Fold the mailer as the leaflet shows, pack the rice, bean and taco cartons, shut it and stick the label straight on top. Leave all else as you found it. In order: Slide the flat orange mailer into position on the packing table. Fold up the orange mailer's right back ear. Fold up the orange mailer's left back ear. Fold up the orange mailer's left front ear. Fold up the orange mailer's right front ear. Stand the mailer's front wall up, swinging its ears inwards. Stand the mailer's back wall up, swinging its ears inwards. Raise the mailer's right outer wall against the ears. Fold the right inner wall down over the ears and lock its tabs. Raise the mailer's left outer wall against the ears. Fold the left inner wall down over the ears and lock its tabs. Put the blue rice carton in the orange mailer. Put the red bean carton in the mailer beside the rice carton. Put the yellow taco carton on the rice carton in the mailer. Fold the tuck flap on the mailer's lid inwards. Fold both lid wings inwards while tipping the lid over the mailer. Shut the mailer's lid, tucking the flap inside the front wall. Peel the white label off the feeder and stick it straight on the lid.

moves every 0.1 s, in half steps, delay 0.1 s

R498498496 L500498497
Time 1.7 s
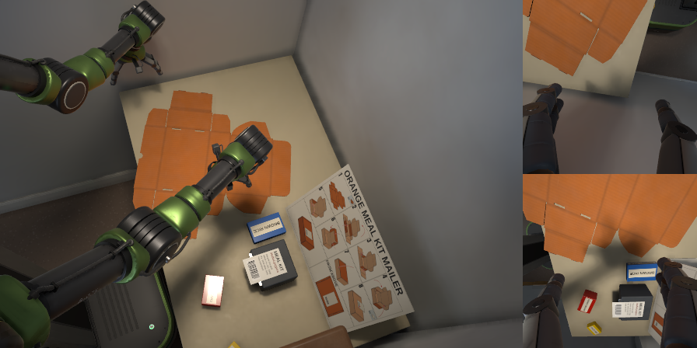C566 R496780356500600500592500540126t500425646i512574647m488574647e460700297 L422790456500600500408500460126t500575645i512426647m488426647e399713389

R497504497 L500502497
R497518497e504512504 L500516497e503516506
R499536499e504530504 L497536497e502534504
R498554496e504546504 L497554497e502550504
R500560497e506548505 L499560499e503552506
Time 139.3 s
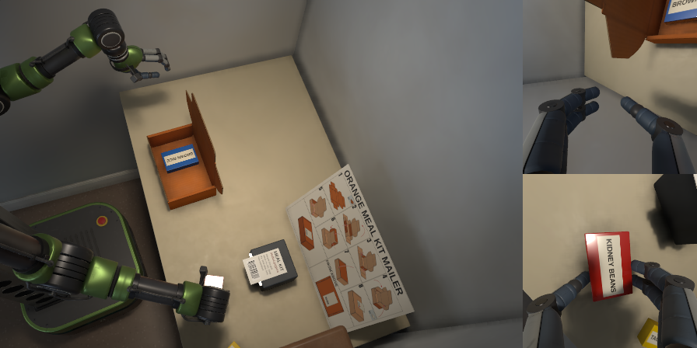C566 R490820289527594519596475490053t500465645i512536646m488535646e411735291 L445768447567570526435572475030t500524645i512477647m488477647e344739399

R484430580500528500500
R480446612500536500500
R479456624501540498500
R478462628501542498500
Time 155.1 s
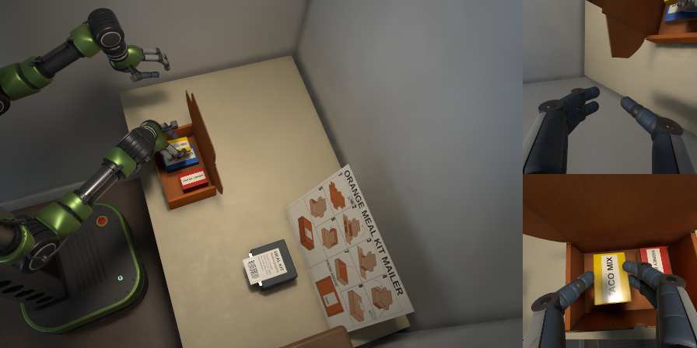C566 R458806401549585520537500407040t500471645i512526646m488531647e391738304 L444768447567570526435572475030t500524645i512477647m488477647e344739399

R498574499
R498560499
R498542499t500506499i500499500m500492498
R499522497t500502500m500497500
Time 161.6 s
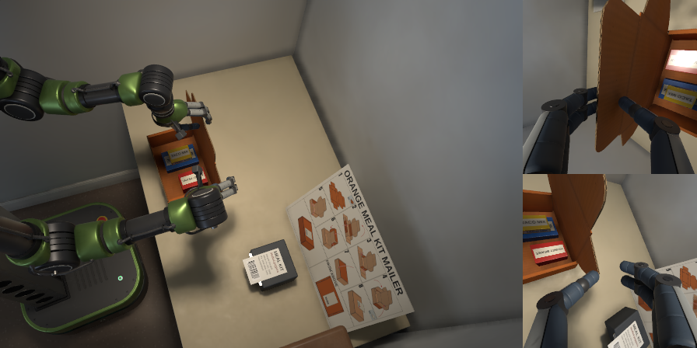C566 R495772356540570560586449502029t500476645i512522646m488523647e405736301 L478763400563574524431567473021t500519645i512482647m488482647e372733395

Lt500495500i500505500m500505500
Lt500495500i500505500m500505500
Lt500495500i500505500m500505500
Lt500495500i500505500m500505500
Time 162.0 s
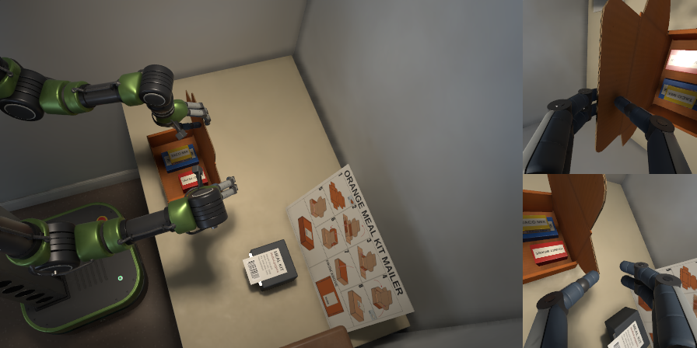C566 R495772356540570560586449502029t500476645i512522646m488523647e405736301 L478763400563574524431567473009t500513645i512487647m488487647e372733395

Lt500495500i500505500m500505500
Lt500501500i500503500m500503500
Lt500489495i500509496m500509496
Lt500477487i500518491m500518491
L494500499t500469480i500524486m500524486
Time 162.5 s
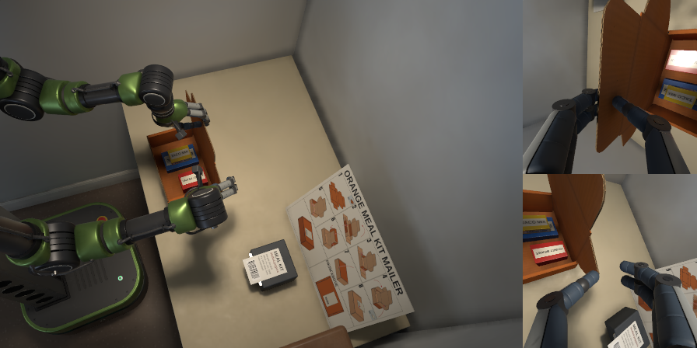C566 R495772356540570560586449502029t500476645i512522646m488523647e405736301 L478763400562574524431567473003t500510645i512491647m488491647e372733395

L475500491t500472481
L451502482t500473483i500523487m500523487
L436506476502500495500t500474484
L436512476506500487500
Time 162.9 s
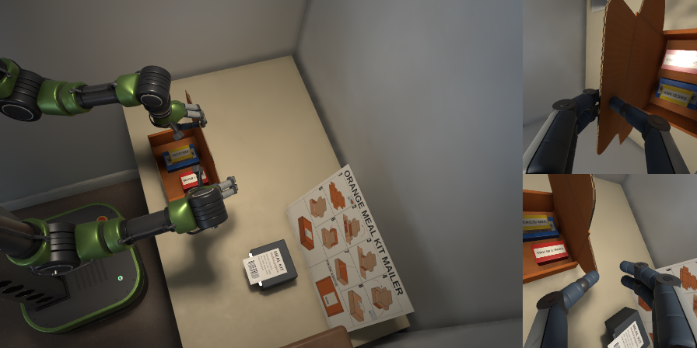C566 R495772356540570560586449502029t500476645i512522646m488523647e405736301 L474764398562574524431567473000t500507643i512492645m488492645e366735395

L449516482511500476500t500475485
L464518488513500466500
L475518491515500461500
L483520494517500457500
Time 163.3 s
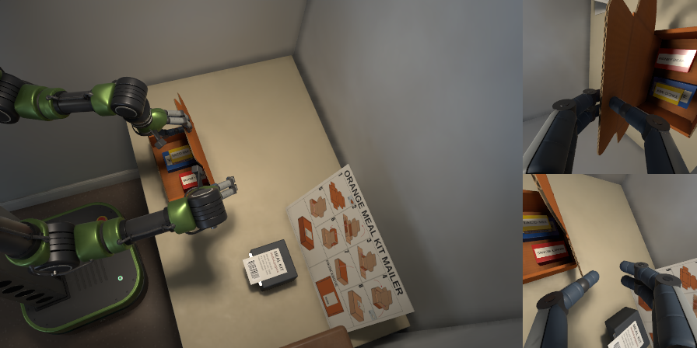C566 R495772356540570560586449502029t500476645i512522646m488523647e405736301 L466765395572563528441577477000t500506642i512492645m488492645e351738395

L485522495518500455500
L486524496518500455500
L486528496518500455500
L487530499517500457500t500477486i500525487m500525487
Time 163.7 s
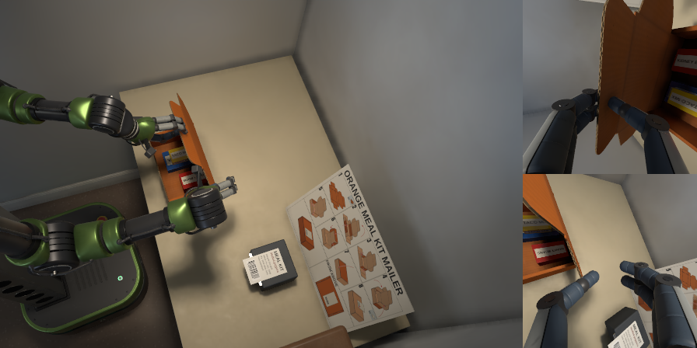C566 R495772356540570560586449502029t500476645i512522646m488523647e405736301 L464767395585540534463592485000t500506642i512491645m488491646e338739397

L489532500517500457500
L491530500517500457500
L491532500518500455500t500479487m500526486
L493532501518500455500
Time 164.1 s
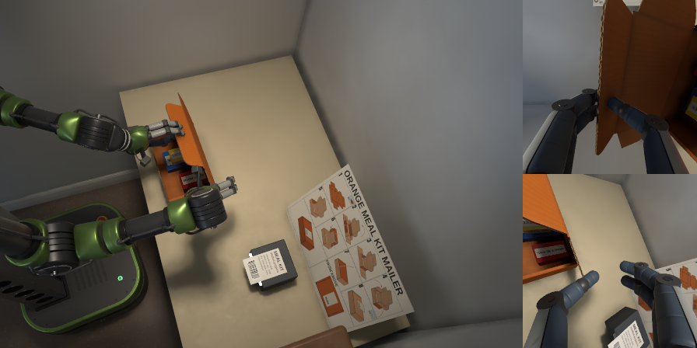C566 R495772356540570560586449502029t500476645i512522646m488523647e405736301 L462770394592513537488599495000t500505642i512491646m488491646e330738400

L493534501517500457500
L496532500515502461500t500484491i500520490m500520490
L496528500510502472500t500494497i500507497m500507497
L497522501t500501500i500499500m500499500
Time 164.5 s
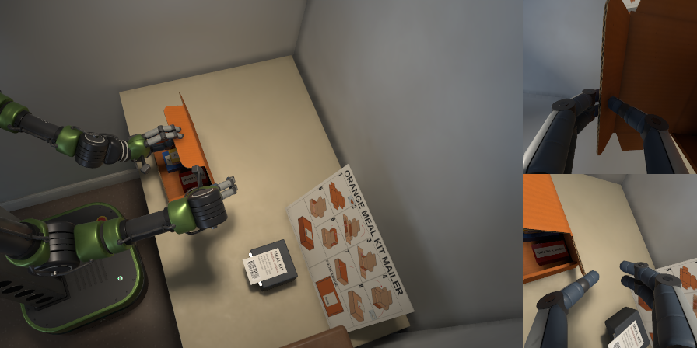C566 R495772356540570560586449502029t500476645i512522646m488523647e405736301 L462774394592486537513599505000t500505642i512491646m488491646e330738400

L497516501t500502500i500498500m500498500
L499516502t500501500i500501500m500501500
L499520502t500502500i500501499m500501499
L499526502t500505500i500499499m500499499
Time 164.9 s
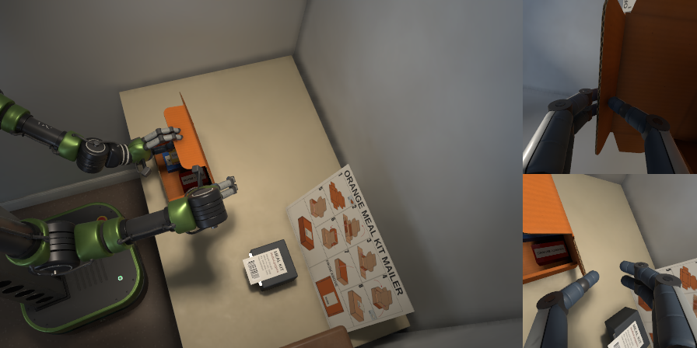C566 R495772356540570560586449502029t500476645i512522646m488523647e405736301 L461776394592482536517598506004t500506642i512486647m488485647e331738400

L499530502t500509502i500497499m500497499
L501532503t500508503
L501530503t500510502i500497498m500497498
L503530503t500508501i500498498m500498498
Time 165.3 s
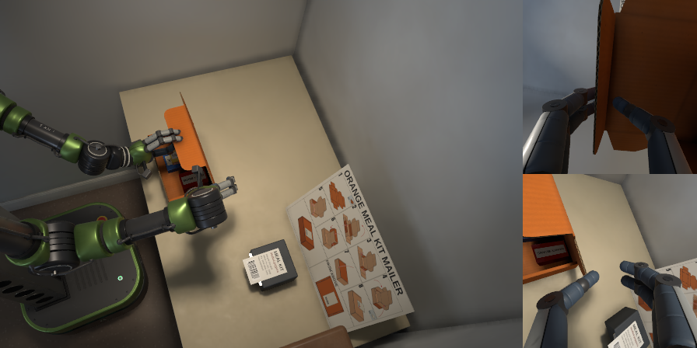C566 R495772356540570560586449502029t500476645i512522646m488523647e405736301 L462780394592482536517598506020t500515644i512478647m488478647e333739399

L503530503t500508501i500497498m500498498
L505530504t500507501i500498499m500498499
L506528505t500506500i500499499m500499499
L506526505t500504500
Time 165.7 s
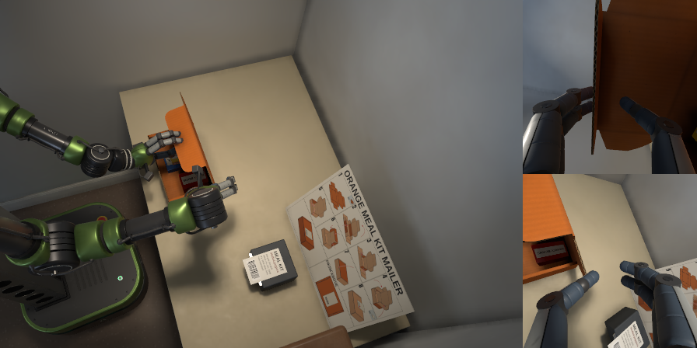C566 R495772356540570560586449502029t500476645i512522646m488523647e405736301 L462785394592482536517598506038t500525645i512470646m488470646e336739398

L505520504i500504499m500504499
hold
Li500507499m500507499
Li500508499m500508499
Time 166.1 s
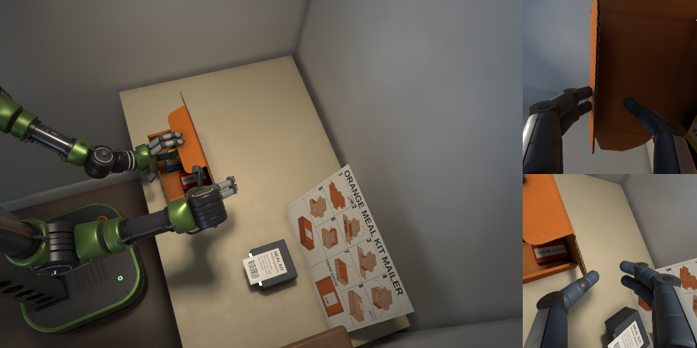C566 R495772356540570560586449502029t500476645i512522646m488523647e405736301 L463787394592482536517598506042t500527645i512468646m488468646e337739397

Li500508500m500508500
Li500508500m500508500
Li500508500m500508499
R495504506501500498500 L493488501497498512500
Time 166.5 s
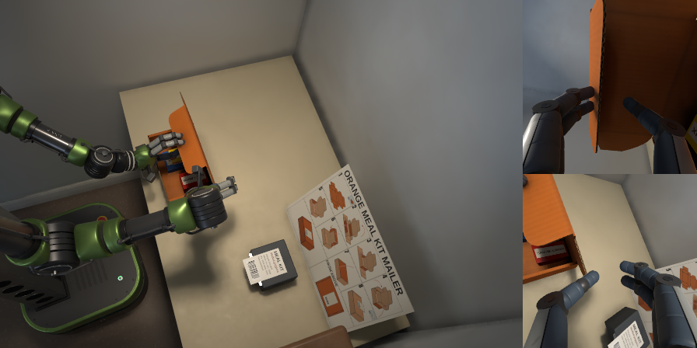C566 R495772356540570560586449502029t500476645i512522646m488523647e405736301 L463787394592482536517598506039t500527645i512472647m488472647e337739397

R486510516 L486470498491498525500i500507499m500507499
R484510517 L482452496485498537500
R488504512501500498500 L485444495483500543500
L493442497482500545500i500503499
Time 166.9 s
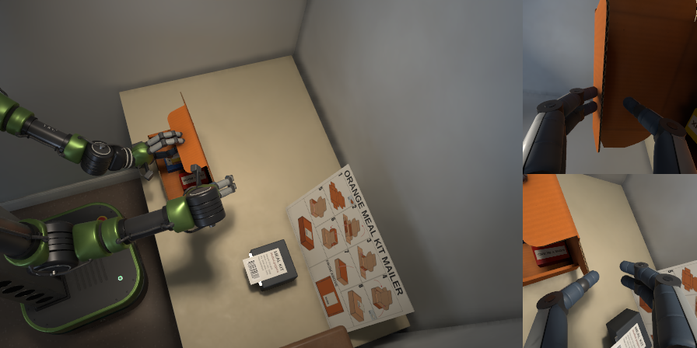C566 R494774358540569560586448502029t500476645i512522646m488523647e404737301 L462782394593497538503600501034t500528645i512476647m488477646e331738400

L499442497482502545500i500501499m500501499
L506440501482502545500
L510438502483500543500i500497500m500498500
L492436494485500533500i500496501m500496501
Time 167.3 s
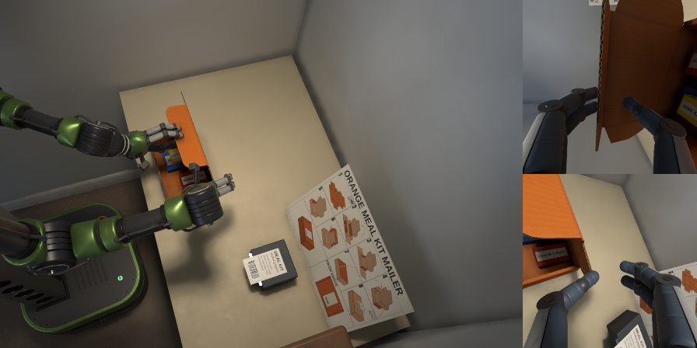C566 R493774359541569560585448502029t500476645i512522646m488523647e403737301 L461773394590525536477597491033t500528645i512478646m488478646e333739398

L463436485491500520500t500499500i500500501m500500501
L452450505488502512500t500497499i500502500
R496498500 L460468539477504512500t500499500i500501500m500501500
L478486573467506516500t500496499i500503499m500503499
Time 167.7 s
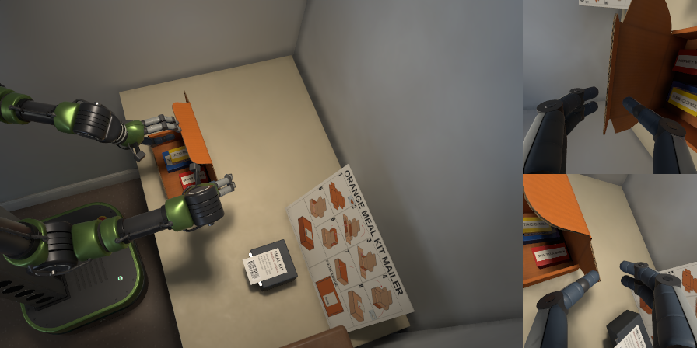C566 R494774359541569560585448502029t500476645i512522646m488523647e403737301 L457764393586539532464592484032t500526645i512477646m488477646e331738398

L490496590460508517500t500488497i500509498m500509498
L501504595459510519500t500501500i500500501m500500501
L507508597460510517500t500502501i500498501m500498501
L510516599460508517500t500504502m500496501
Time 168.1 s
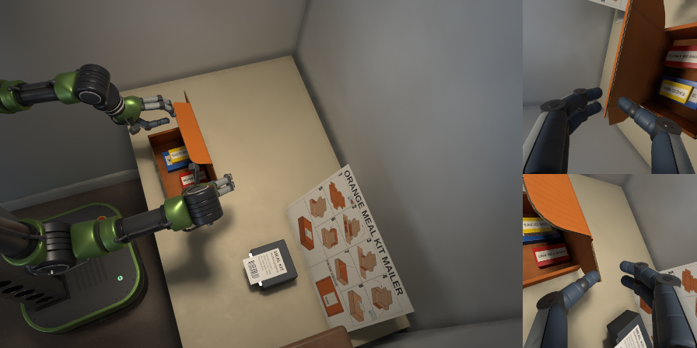C566 R493774359541569560585448502029t500476645i512522646m488523647e403737301 L455764408582554517453582466024t500521644i512480646m488480646e335739396

L513522602460508517500
L519530605459508519500
L524534607461510520500
L525534597464508517500
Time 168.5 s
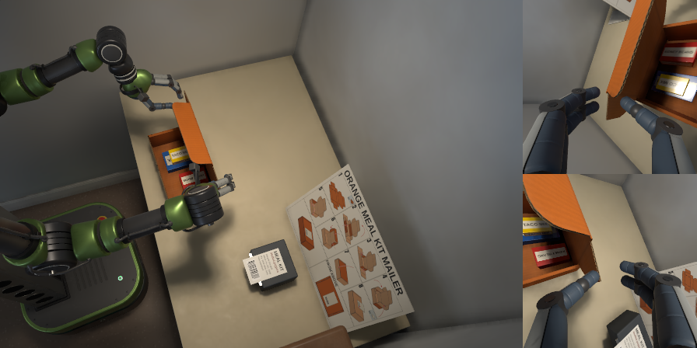C566 R493774359541569560585448502029t500476645i512522646m488523647e403737301 L458769425577564498443566451029t500524645i512478647m488478647e350738401

L521528580472506514500
L515518550481504509500
L506508525
hold
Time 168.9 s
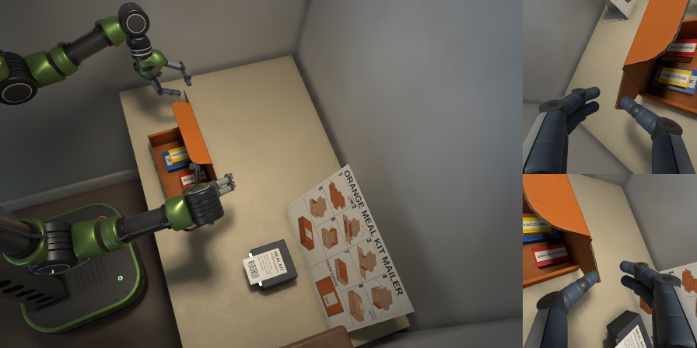C566 R494774359541569560585448502029t500476645i512522646m488523647e403737301 L462773438571568484437553444029t500524645i512478647m488478647e361735410

hold
hold
hold
hold
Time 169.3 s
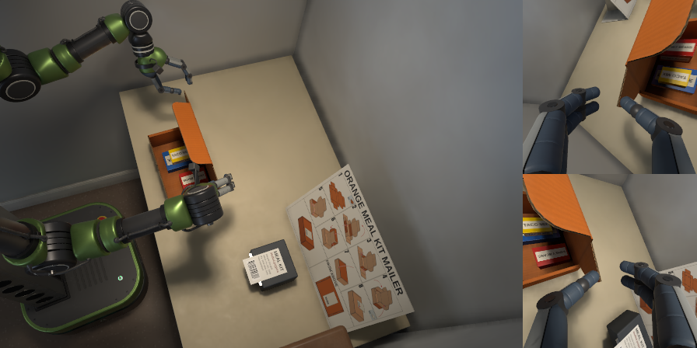C566 R493774359541569560585448502029t500476645i512522646m488523647e403737301 L462773438571569484436552443029t500524645i512478647m488478647e361735410

R495520511498496505500 L503520488499504506500
R490540522495492511500 L508540477497508512500
R486556531493490516500 L512556468494510517500
R486556531493490516500 L512556468494512517500
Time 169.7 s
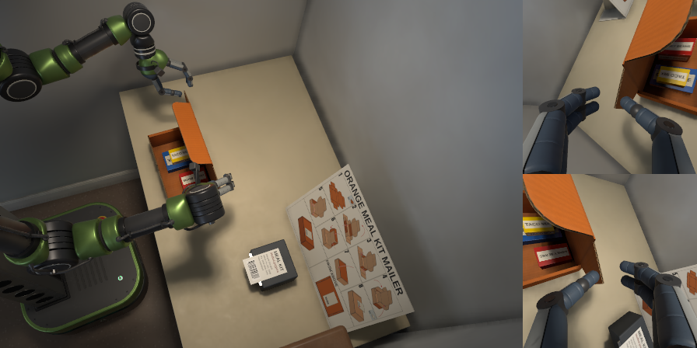C566 R492778361537571560587451505029t500476645i512522646m488523647e406736303 L462778436568571481433549445029t500524645i512478647m488478647e364735411

R488540521494492513500 L508540477494508513500
R492520512
hold
Rt500503500i500496500m500496500 Lt500496500i500504500m500504500
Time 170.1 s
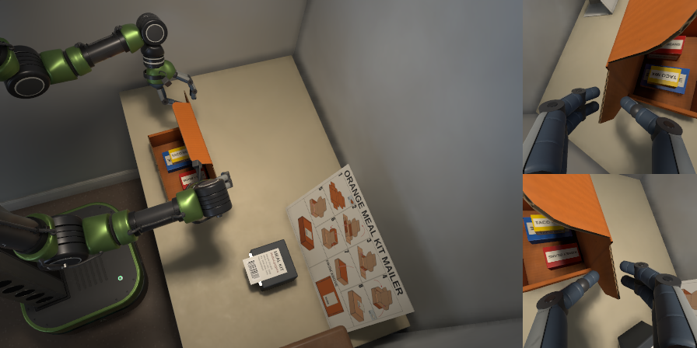C566 R491785365529575559590457510029t500476645i512522646m488523647e409735304 L464784432562575476427543446029t500524645i512478647m488478647e367734412

Rt500504500m500495500 Lt500495500i500505500m500505500
Rt500504500i500495500m500495500 Lt500495500i500505500m500505500
Rt500504500i500495500m500495500 Lt500495500i500505500m500505500
Rt500504500i500495500m500495500 Lt500495500i500505500m500505500
